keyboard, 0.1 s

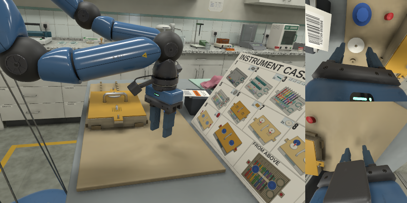R 39 286 504, 0 100 0, 68 0 -73, 38. L 67 301 820, 1 100 -3, -97 0 -23, 65. Base. Camera 355, 2 38 93, 100 -6 0

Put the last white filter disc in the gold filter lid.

L> f3
